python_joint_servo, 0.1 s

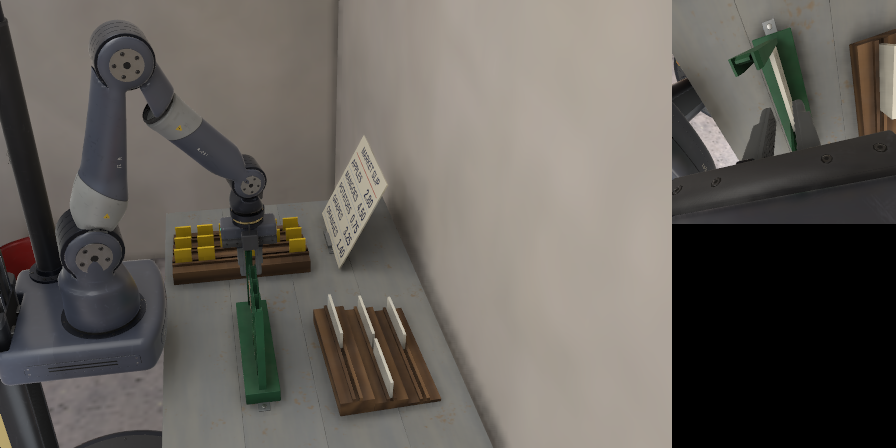R joints -12 22 117 0 41 103, 360 66 181, 0 0 -100, 100 0 0, 22. Torso joints 533. Base. Camera 295 -1202 1135, 16 82 -55, 98 -18 2
arm.servo_j([-0.218, 0.379, 2.044, -0.006, 0.716, 1.789])
arm.gripper.move(0.022)
torso.move(0.533)
base.move(0.000, 0.000, 0.000)

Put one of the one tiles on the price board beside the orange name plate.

arm.servo_j([-0.218, 0.284, 2.010, -0.005, 0.844, 1.788])
